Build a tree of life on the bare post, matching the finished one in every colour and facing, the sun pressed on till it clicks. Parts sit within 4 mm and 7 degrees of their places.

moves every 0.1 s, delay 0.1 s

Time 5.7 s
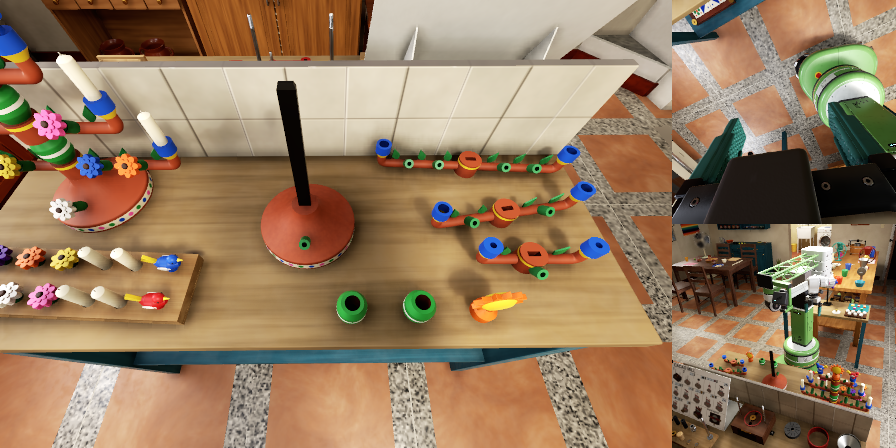C559 R457525207500600500597500477094e479492131 E513559

hold
E509499
E528496
E545494
E548493
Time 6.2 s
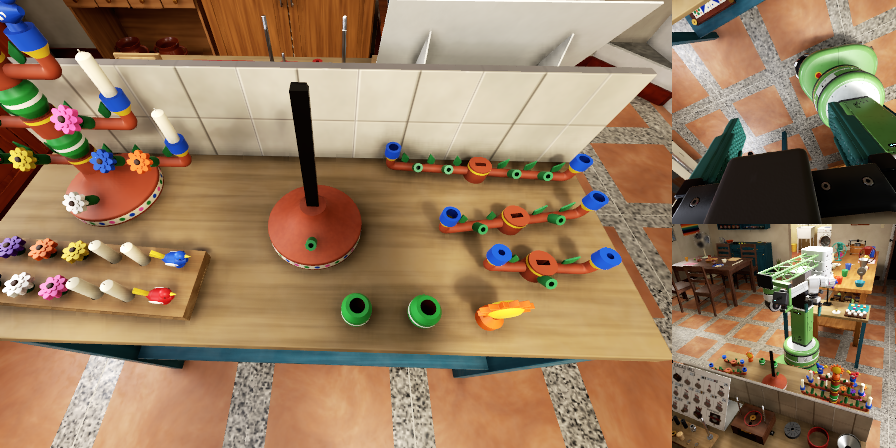C558 R455525209500600500596500471094e473492133 E517558

hold
hold
hold
hold
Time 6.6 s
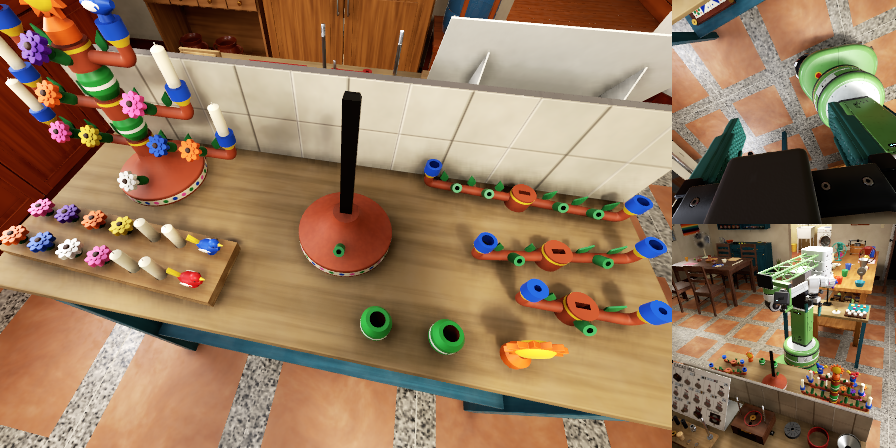C557 R453525216500600500591500458094e459493137 E525557

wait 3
E504496
E521478
E544451
E562430
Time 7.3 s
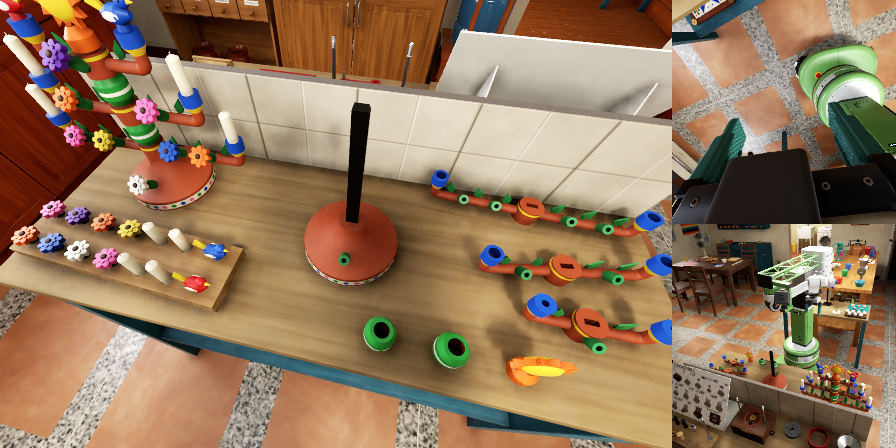C554 R452526217500600500589500454094e455494139 E528554

E563429
E545449
hold
hold
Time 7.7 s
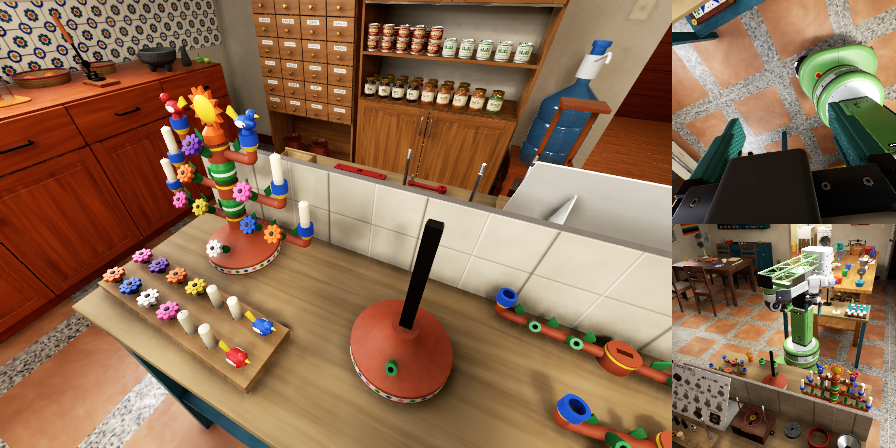C539 R451532224500600500575500434094e435500147 E541539

hold
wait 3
E498502
E485517
E460545
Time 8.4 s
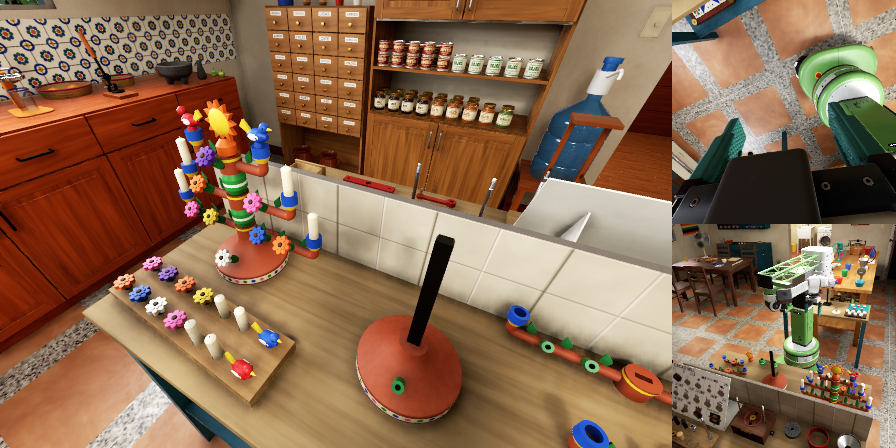C538 R451533225500600500574500433094e434500148 E542538

E435573
E422588
E429581
E453554
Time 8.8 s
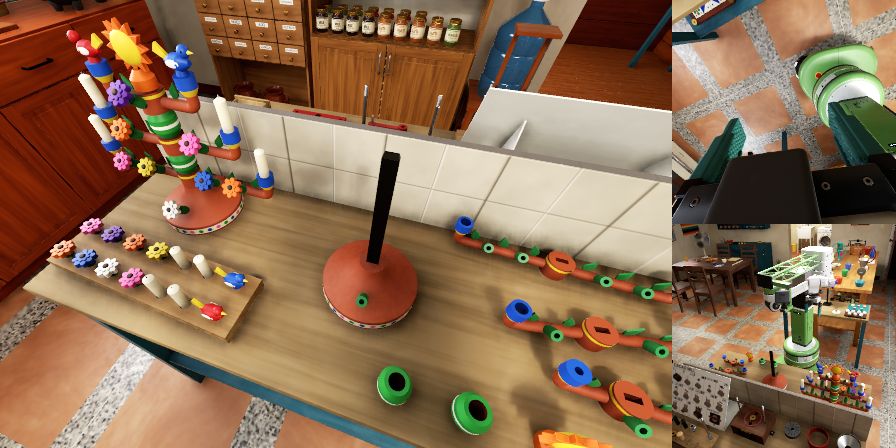C552 R452527218500600500587500451094e452495139 E530552

hold
hold
hold
hold
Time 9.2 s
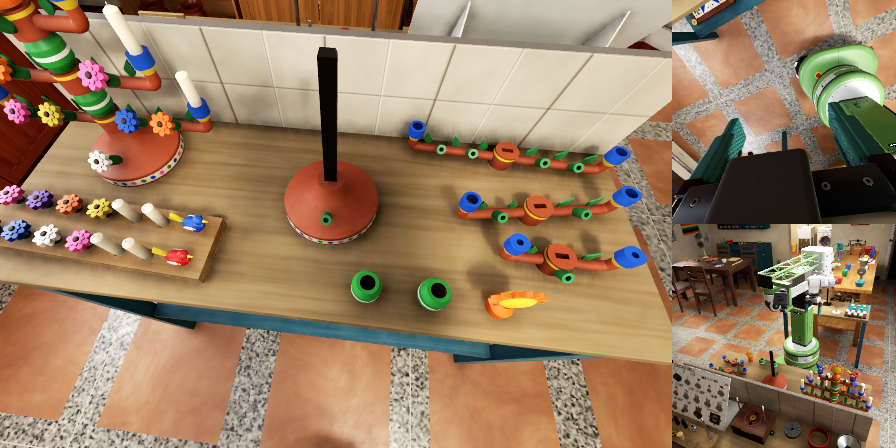C563 R454523214500600500594500465094e467491137 E520563

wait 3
R500497500
R500493500e500494500
R500489500e500488500
R500485500e500483499
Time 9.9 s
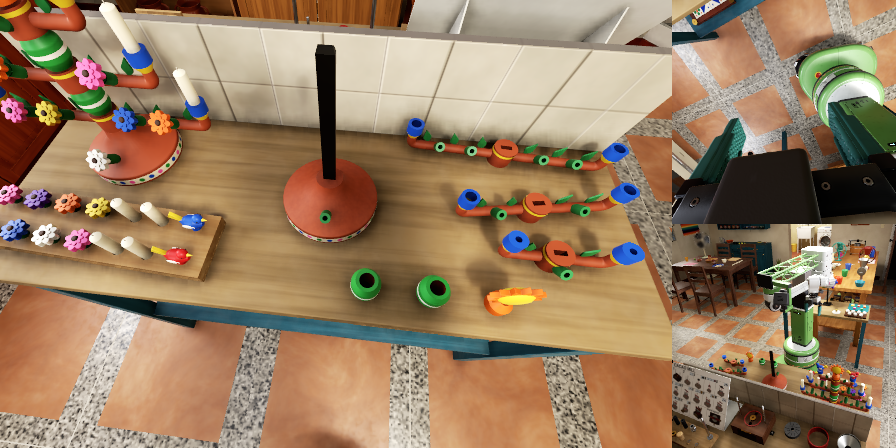C563 R454523214500600500594500465094e467491137 E520563

R500481500e500480500
R500476500e500478500
R500472500e500476501
R500473500e500476501
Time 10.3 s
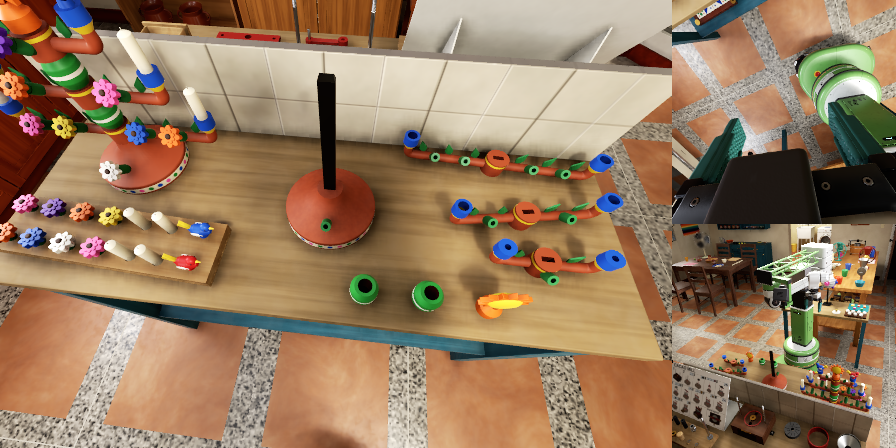C563 R454523214500600500594500465094e467491137 E520563

R501477500e500478500
R501479500e500479500
R500479500e500479500
R500478500e500479500
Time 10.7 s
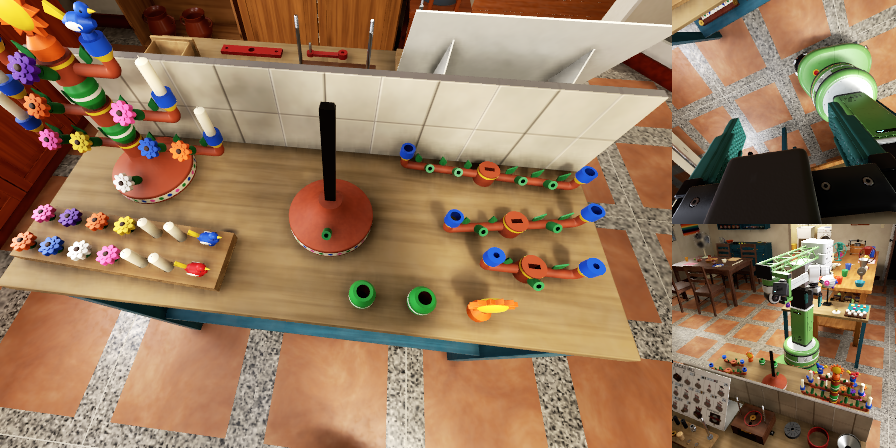C563 R454522214500600500594500465094e467490137 E520563

R500479500e500479500
R500480500e500480500
R500481500e500481500
R500480500e500481500
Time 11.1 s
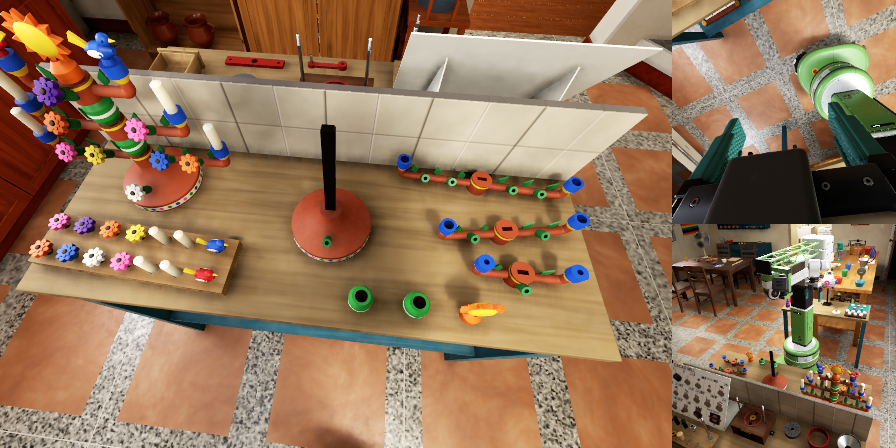C563 R454521214500600500594500465094e467490137 E520563

R500480500e500480500
R500480500e500480499
R500481499e500480499
R500479499e500479499
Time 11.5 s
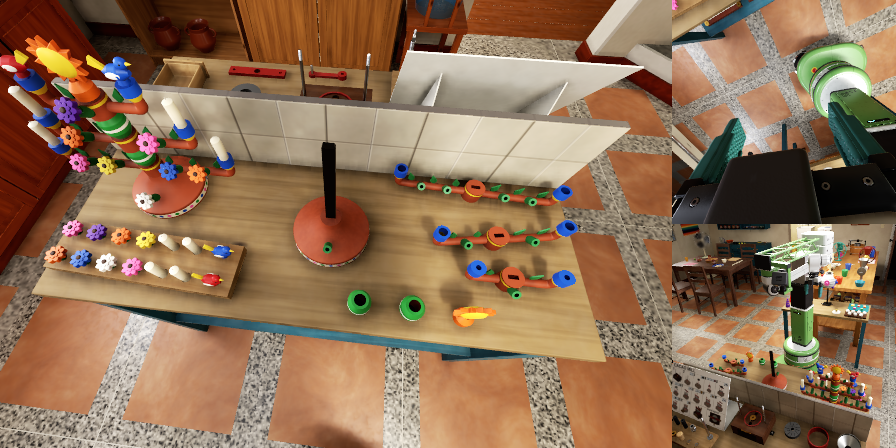C563 R454521214500600500594500465094e467490137 E520563

R500477500e500478500
R501477500e500478501
R501478500e500479500
R500479500e500479500
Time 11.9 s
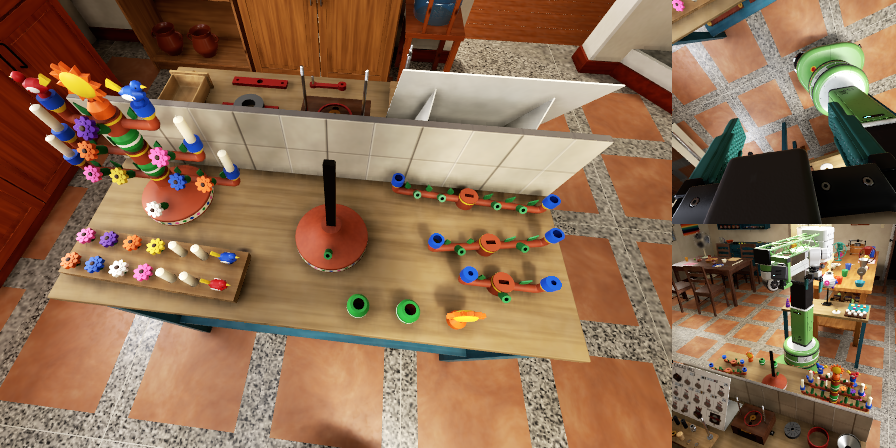C563 R454521214500600500594500465094e467490137 E520563

R500480500e500479500
R500479500e500479500
R500479500e500479500
R500479500e500479500
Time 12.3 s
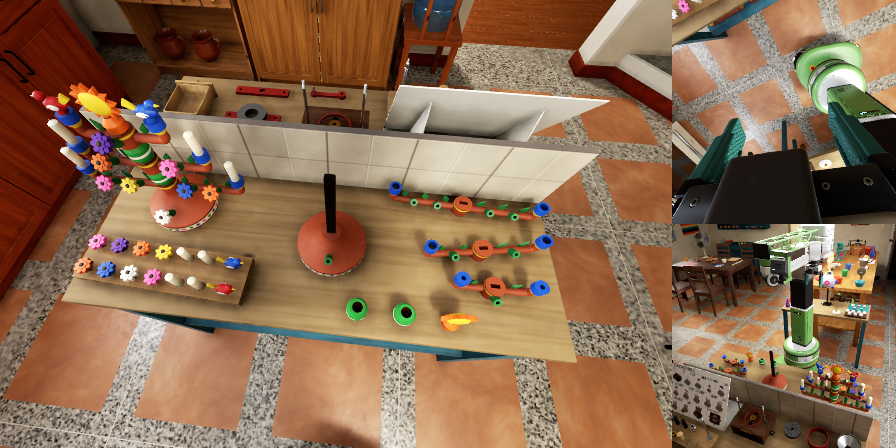C563 R454522214500600500594500465094e467490137 E520563

R500479500e500479500
R500480500e500480500
R500483500e500482499
R500487500e500484499
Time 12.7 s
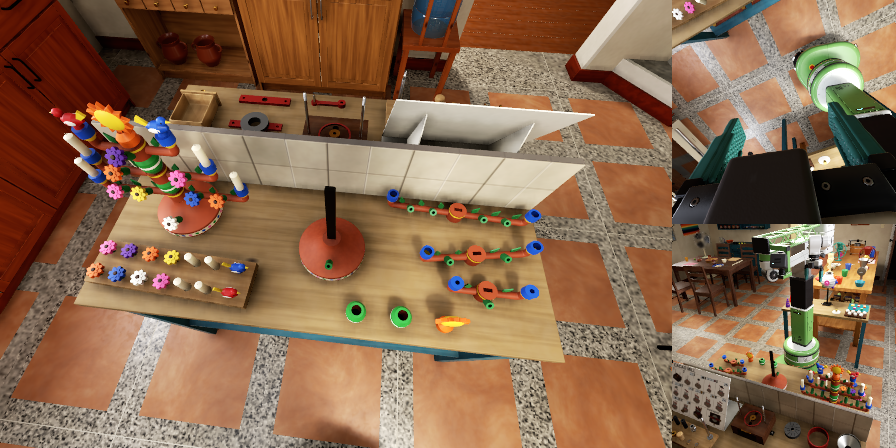C563 R454522214500600500594500465094e467490137 E520563

R500491500e500489499
hold
hold
hold
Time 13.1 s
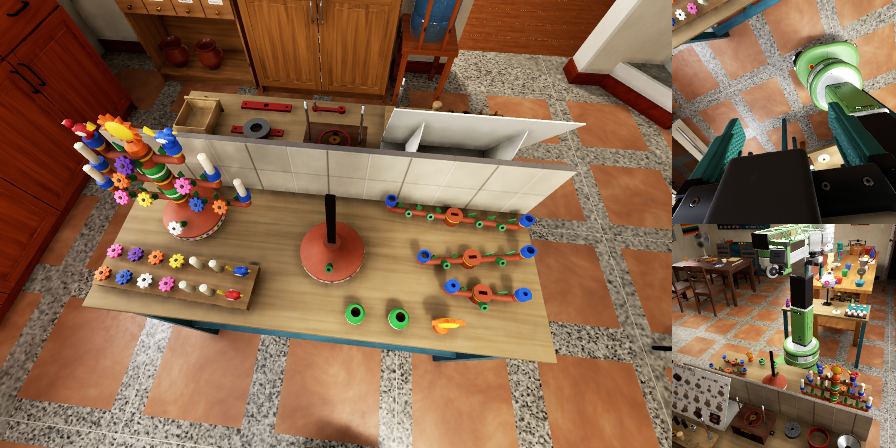C563 R454523214500600500594500465094e467491137 E520563

hold
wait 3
R501499501501500500500
R501499502502501500500
R501498504502501500500
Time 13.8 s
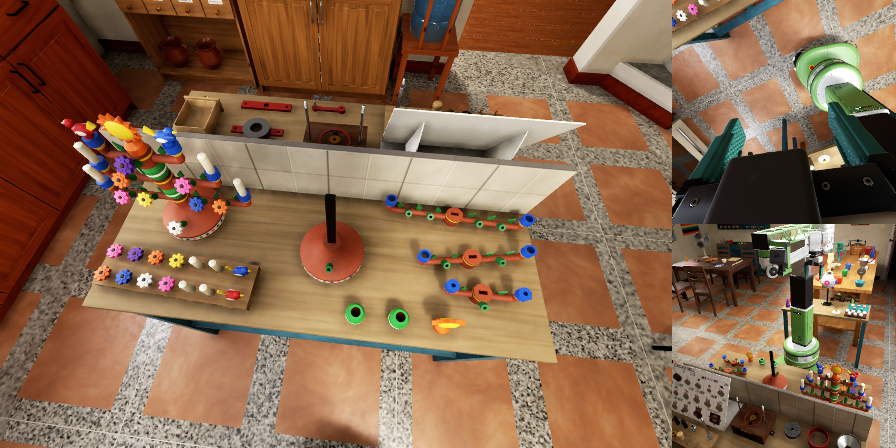C563 R454523214500600501594500465094e467491137 E520563

R501498505503502500500
R502498507504502500500e495508502
R502497507505502500500e495510501
R502497509505502499500e494510503
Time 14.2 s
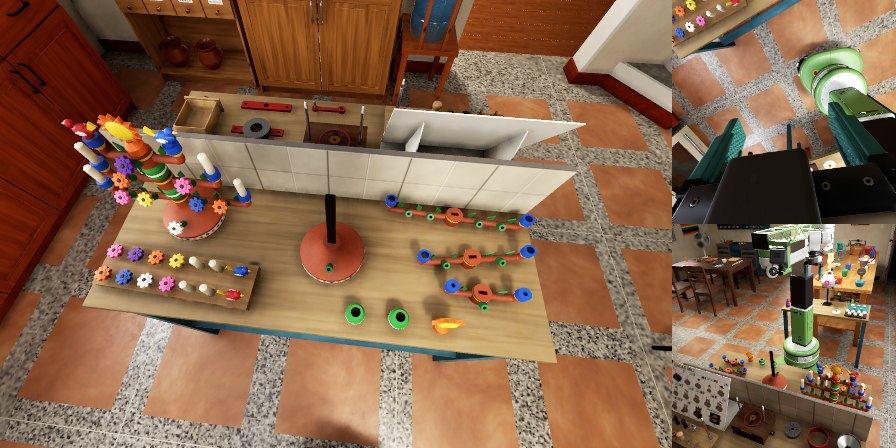C563 R455523217500600506593502463094e466493137 E520563

R503496510506503499500e494512503
R503495512507503499500e494513502
R503495512508504500500e494514503
R503494512509504500500e494516503
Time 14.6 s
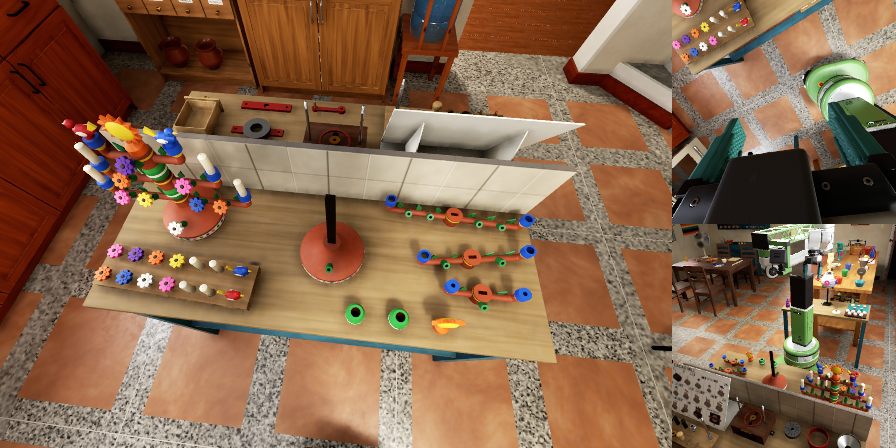C563 R456521221502599515591505460094e464498138 E520563

R504493513510504499500e493518504
R505492514510504499500e493518504
R505492514511504499500e493520505
R505491514512504498500e492524507
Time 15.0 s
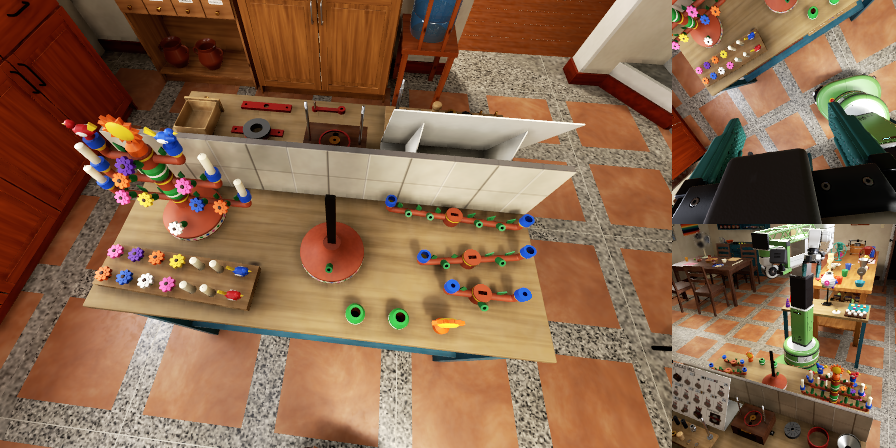C563 R458518227504596528589510455094e461505140 E520563

R505490514513504498500e492526508
R506489513513504498500e493525507
R506488513514505498500e493526509
R505487512515504497500e494526510
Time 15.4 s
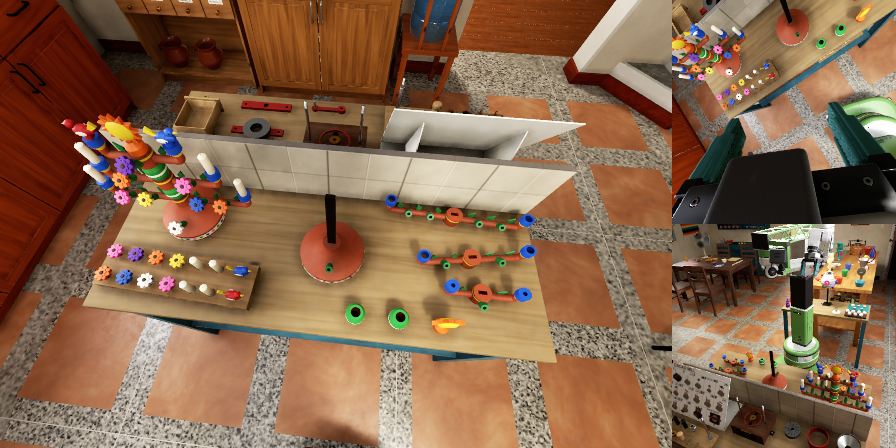C563 R460514232508589545586516452094e458515143 E520563

R505487511515504497500e494530512
R505485509516504497500e495530513
R505485508517504496500e496533514
R504485506517503496500e498533513
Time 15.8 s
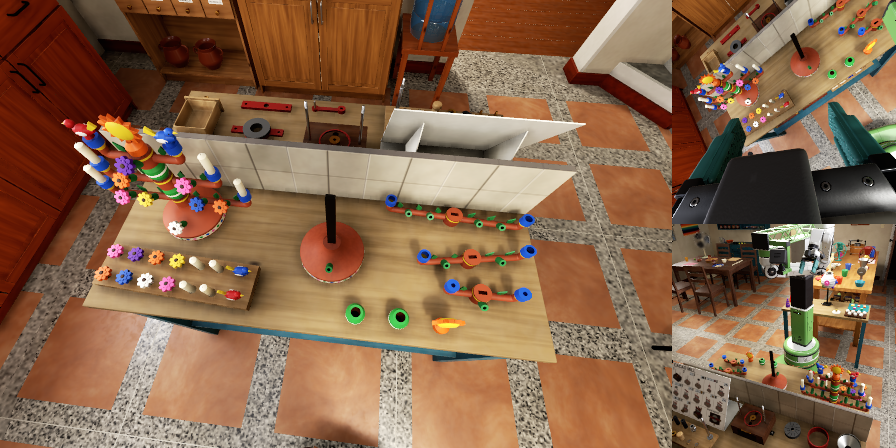C563 R462508236515576563584523452094e455527147 E520563

R503485505518503495500e499534516
R502484503518502495500e500535517
R500485501518502494500e502537517
R499486498518502494500e504537518
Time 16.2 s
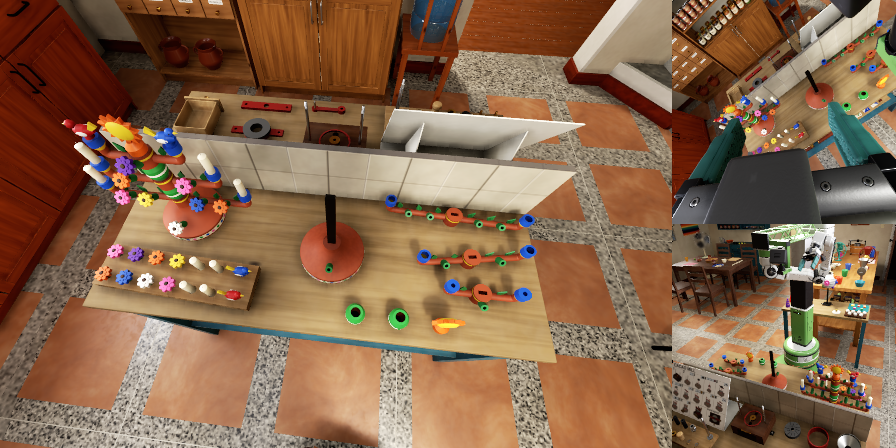C563 R463502238522556580585529456094e455541154 E520563

R497488496519501493500e506537520
R496489494519500492500e509540519
R494491492519500492500e511539520
R492493489519499491500e514539521
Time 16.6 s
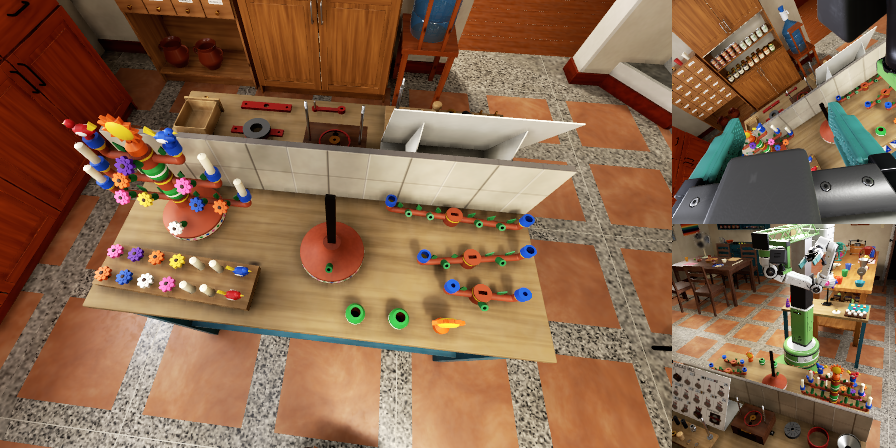C563 R461497236528530591587531463094e457556161 E520563

R490496487519498490500e517539522
R488499485518497490500e519539521
R486503484518497489500e522538521
R485507482518496488500e526538521
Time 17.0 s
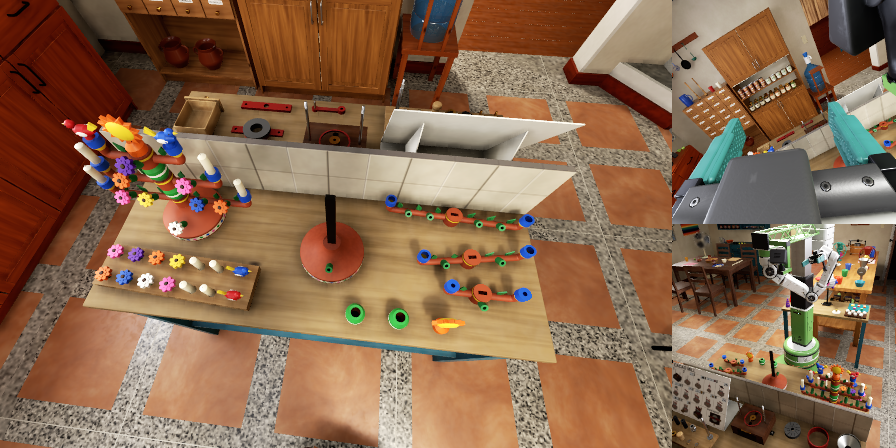C563 R457496230527501596592528474094e464572170 E520563

R484511481517495487500e529537521
R484516479516494487500e532536519
R483521478515494486500e535534518
R483526477515493486500e539533517
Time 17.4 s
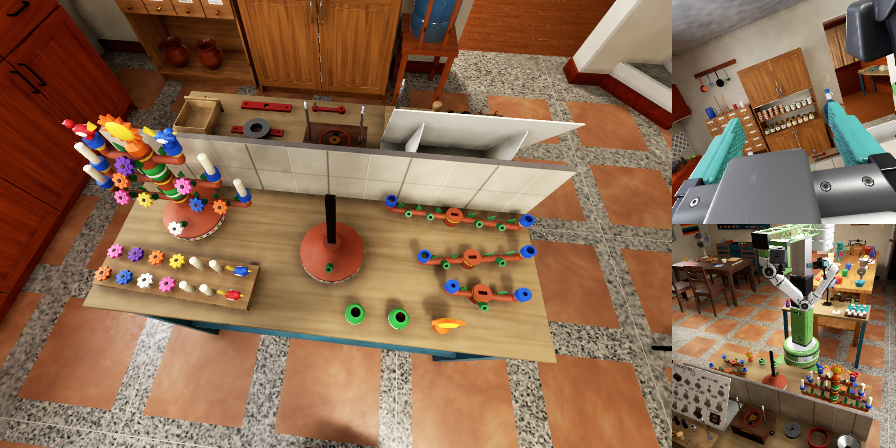C563 R450501222517473595598514486094e476588178 E520563

R484530476514492485500e542531515
R485535475512491484500e544529513
R486539475510490483500e546525512
R483538482508487484500e543521512
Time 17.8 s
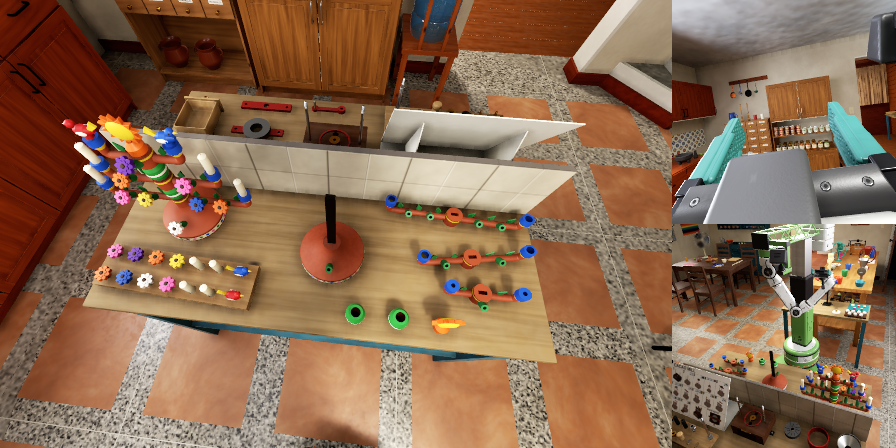C563 R443515212498454589600494499094e493601185 E520563

R479523497503485488500e527512514
R475502514498485494500e503501517
R474485525496486499500e486494521
R474477528497486501500e481491525
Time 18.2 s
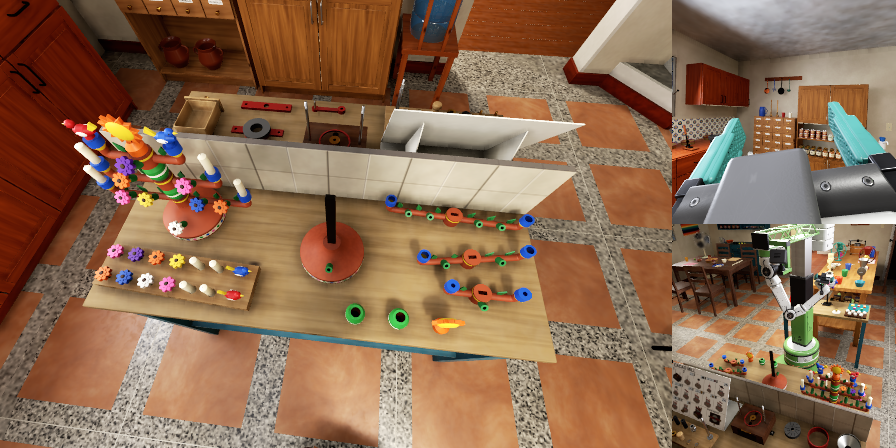C563 R434522213473453584596480519094e504606191 E520563

R476473527499486501500e481490529
R477472524501485500500e484489532
R478473521502485500500e487488534
R479474518503485499500e491487537
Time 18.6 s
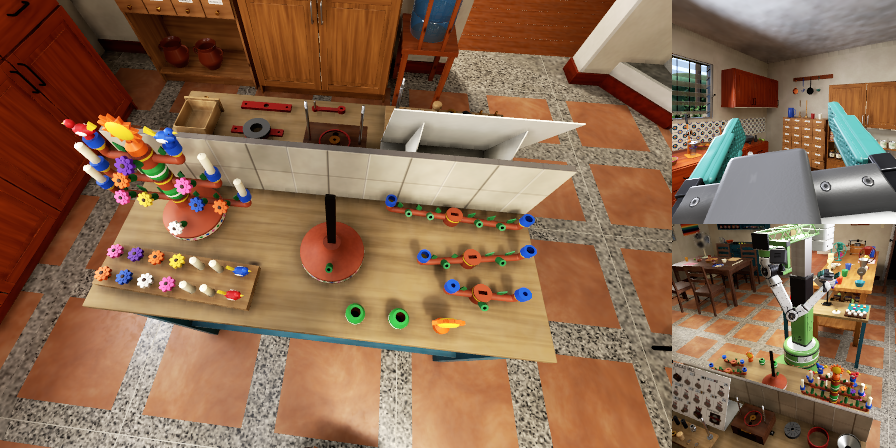C563 R424511223457453577590481539094e496602202 E520563

R481476515505485498500e495487539
R483478513506485497500e500487540
R484481510507485497500e503487541
R485485508507485495500e508486542
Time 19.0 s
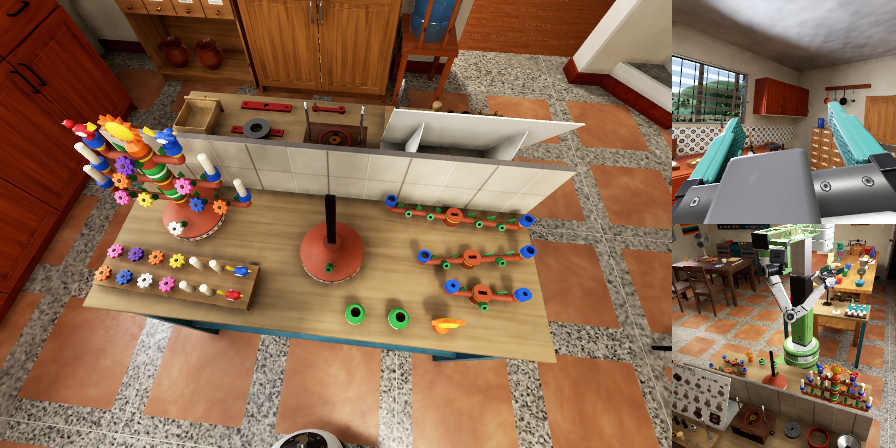C563 R416501230441450563580475555094e494597218 E520563

R486491506508485493500e512486542
R487495504508485492500e517485542
R488502503507486491500e521485542
R490508504507486490500e525484540
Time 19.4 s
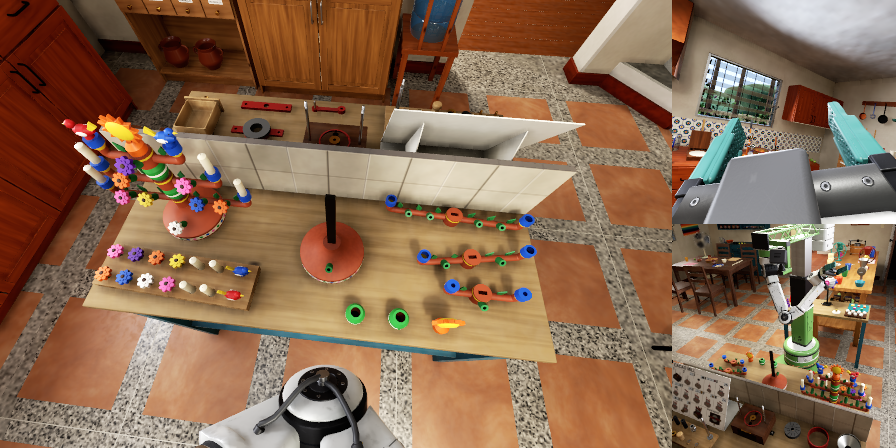C563 R410498232424451543563461567094e498591235 E520563

R492514504506486488500e530484539
R494520505506487487500e533483537
R496527506505488486500e537482534
R499534508503489485500e541482531
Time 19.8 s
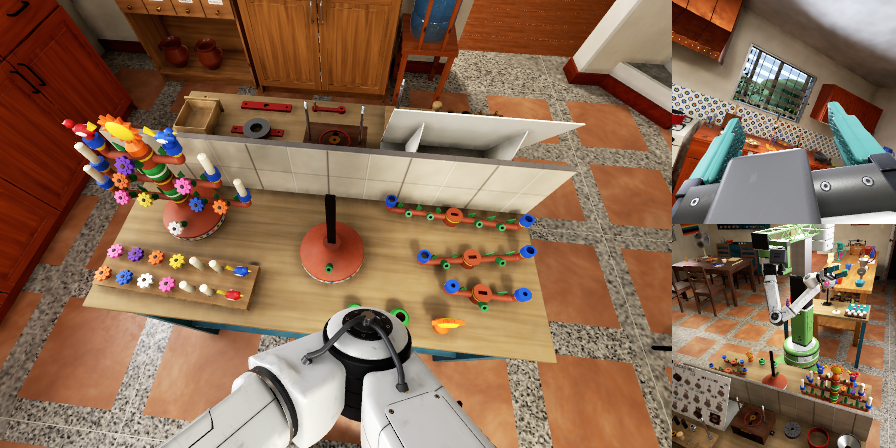C563 R407505234411462523542446573094e510584251 E520563

R503538509501489484500e544481528
R507543510499490483500e546481525
R511548512498491482500
R516551514496492482500
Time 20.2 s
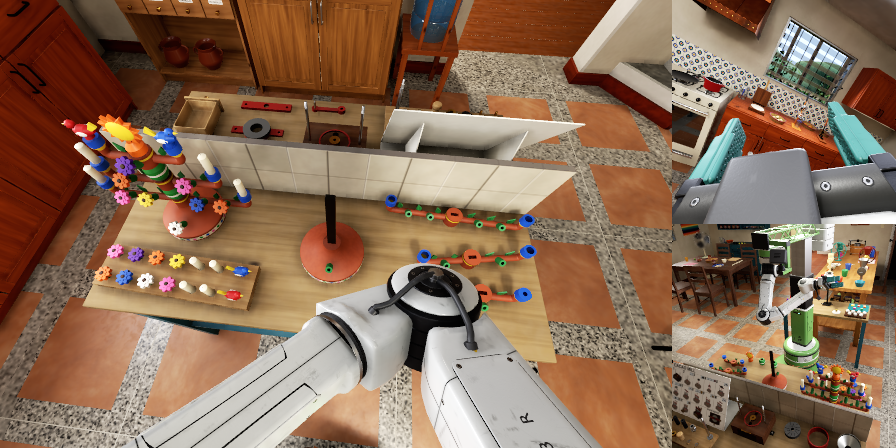C563 R409522238402483509518439577094e528577262 E520563

R521553515494493482500
R526554514492494482500
R531555514490495482500e553480504
R535554514488497483500
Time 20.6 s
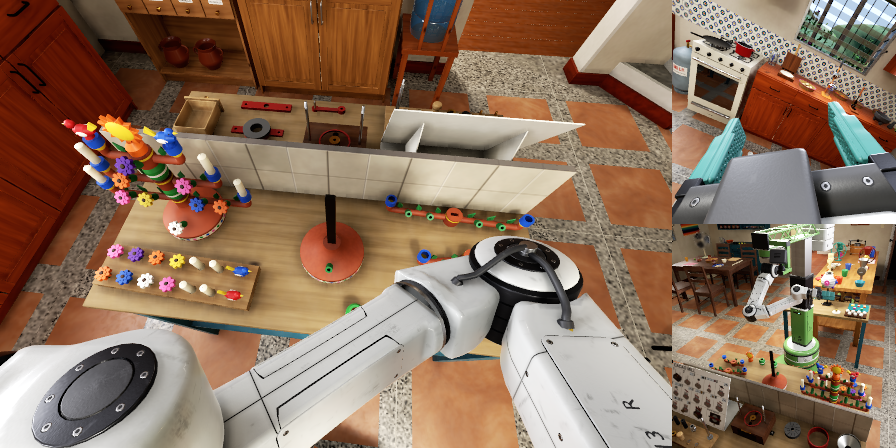C563 R418544244400509500495445583094e549570268 E520563

R539553514487498484500
R543552517487501484500e552479493
R547550523489505484500e550482487
R550548532492510483500e547483484
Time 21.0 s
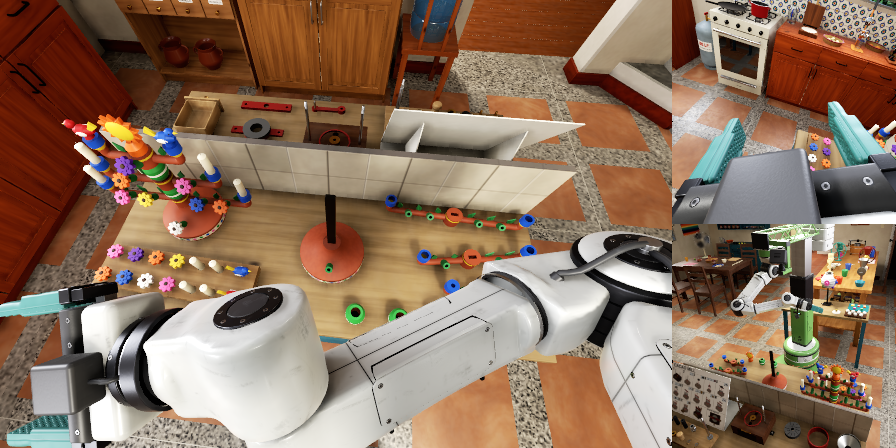C563 R435567251405531496485464592094e572562266 E520563

R554546541495514482500e545483481
R560545547498517481500e542485478
R566543548501517480500e540486475
R571541545501517479500e537488473
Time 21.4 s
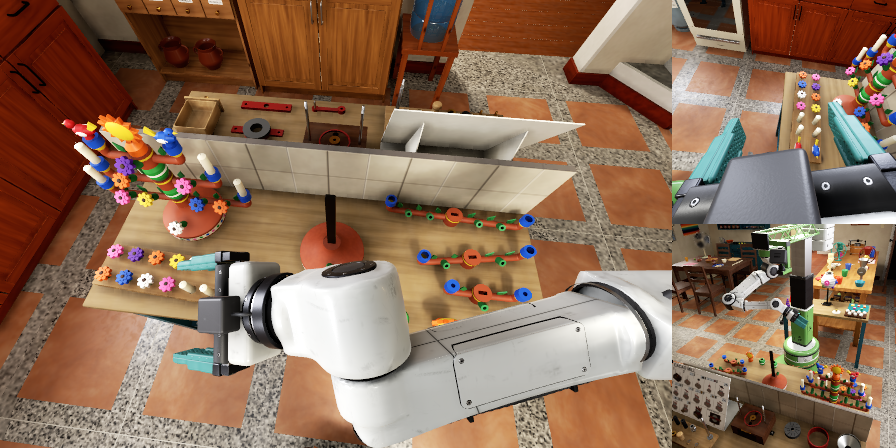C563 R459586268416553512496473596094e591556257 E520563

R574539538500517479500e534488472
R577536530499517480500e532489470
R579533523497516480500e530489469
R579530516496515481500e527490468
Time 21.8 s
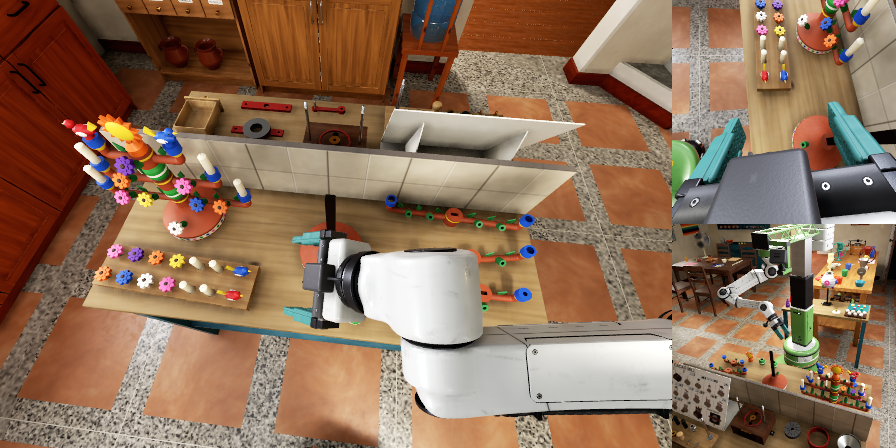C563 R491602282440575529511473595094e606551245 E520563

R578527508496514482500e525489467
R578525501494514482500e522491467
R577523496492516483500e520492467
R574521491489521486500e517493468
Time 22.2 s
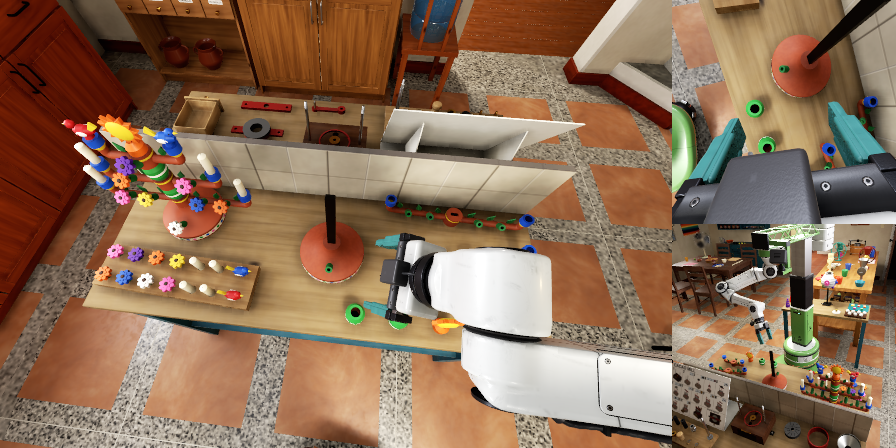C563 R523613285467589531524476594094e617547230 E520563

R565517489488527491500e512494473
R547512490489529495500e508496482
R530509493491526498500e503500491
R519506496493523500500e501501496
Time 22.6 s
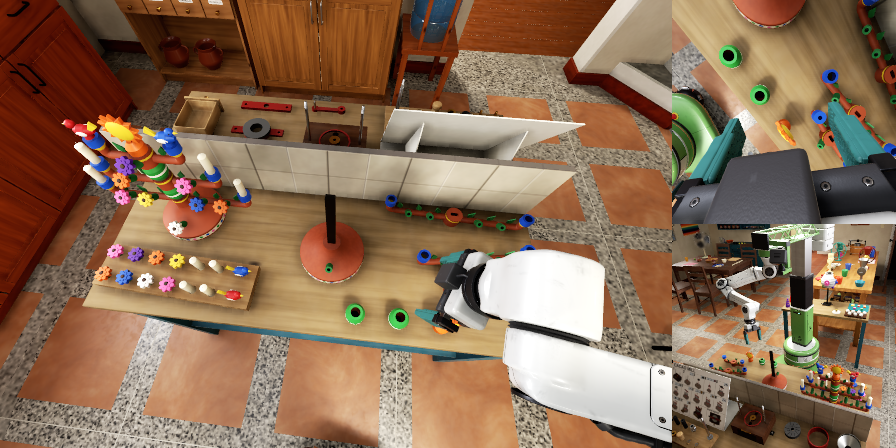C563 R547620280488596524555486582094e623545218 E520563

R514504498494522501500e500501498
R511503498495521501500e500502498
R509503498495519501500e500502499
R508503497496517501500e500502498
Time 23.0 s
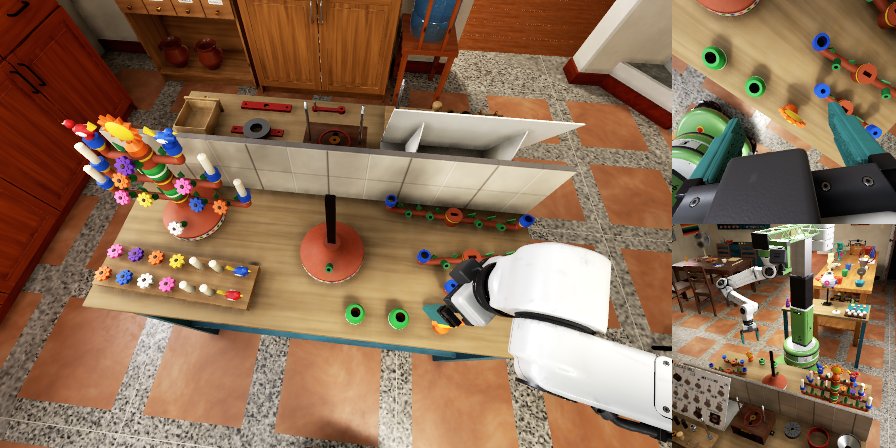C563 R553622279493598519578494562094e623545217 E520563

R508502498496516501500e500501499
R507502498497515501500e500500499
R506502498497514500500e500502499
R506501498497513500500e500501499
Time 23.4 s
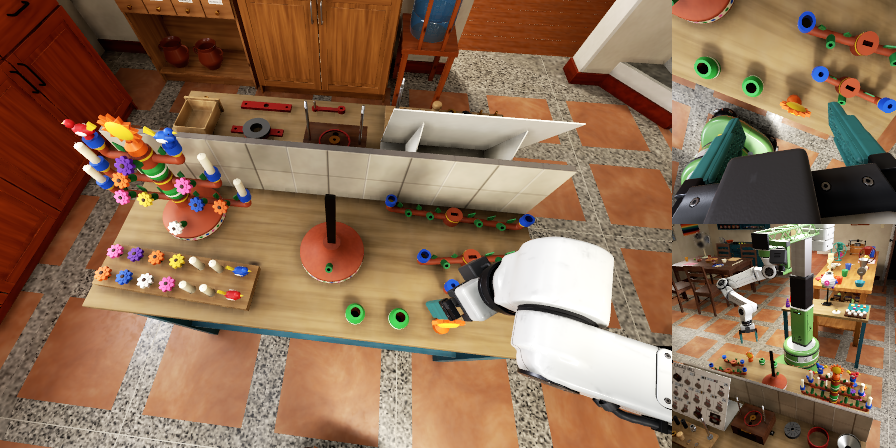C563 R556623278495599515590498543094e623546216 E520563

R505501498497512500500e500502499
R505501498498510500500e500500499
R504501498498509500500e500500500
R504501498498508500500e501500499
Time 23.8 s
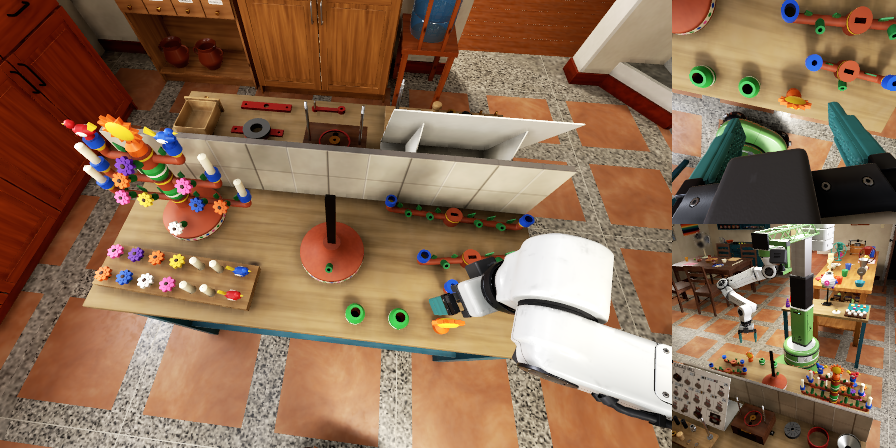C563 R559624277498599512596499528094e623547215 E520563

R503501498499507500500e500501499
R502501499499506500500
R502500499499505501500
R502500499499504501500
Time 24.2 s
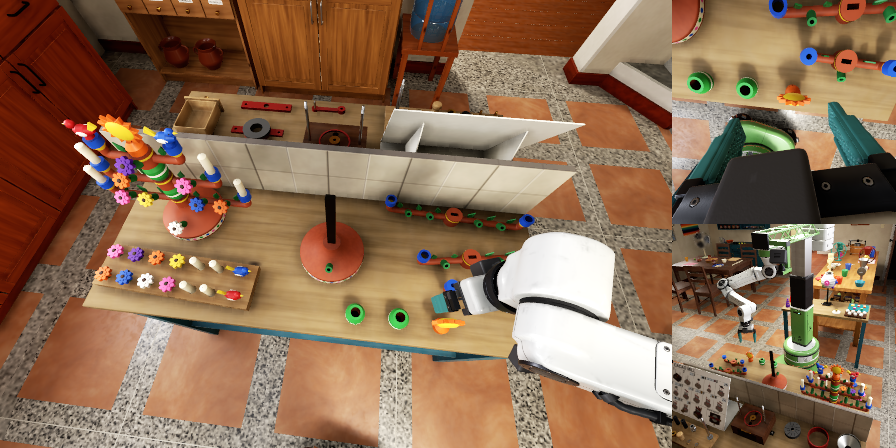C563 R560624277498599510598500518094e623547215 E520563

hold
R500500500500501500500
hold
hold
R503503509503501500460
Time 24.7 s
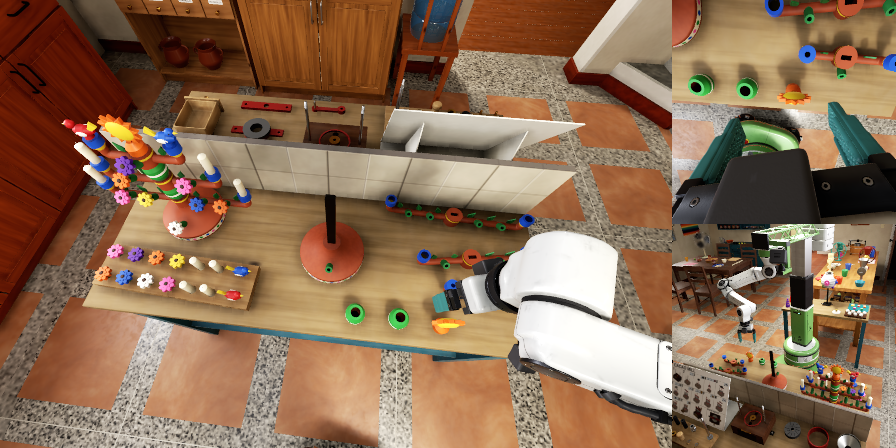C563 R560624276498599510599500515094e623547214 E520563

R507508521506503500460e498506501
R513513535509505501460
R517516546512507501460
R519518552515508501467
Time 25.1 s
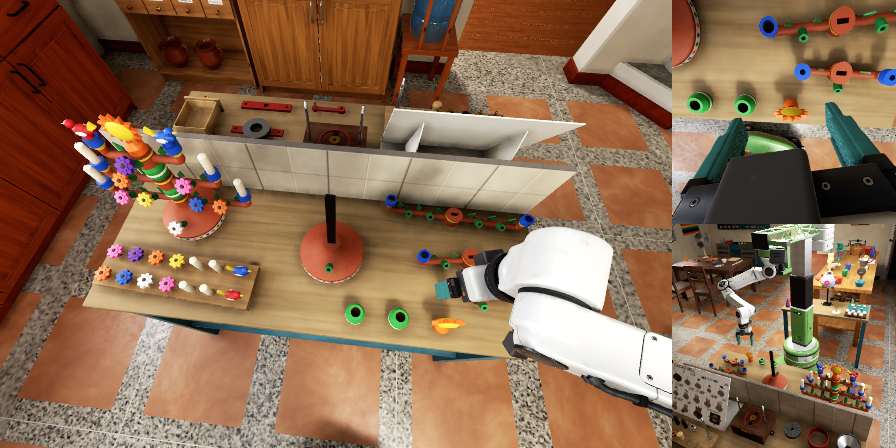C563 R563627285498598517599500511084e622550215 E520563

R519519554517509500500e487529500
R520519554517510500500e484530502
R521519554517510499500e481531504
R521519554516509499500e479531508
